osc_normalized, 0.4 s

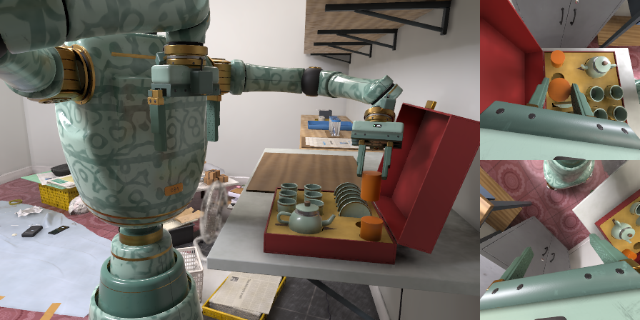R 384 -156 260, 0 0 -100, 0 100 0, 110. L 579 223 155, 14 -56 -82, -97 -24 -1, 42. Base. Camera 823 -562 362, -61 76 -23, 78 63 1

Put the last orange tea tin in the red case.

[0.000, 0.000, 0.000, 0.000, 0.000, 0.000, -1.00, 0.045, -0.211, -0.047, 0.000, 0.000, 0.000, 0.43, 0.000, 0.000, 0.000]
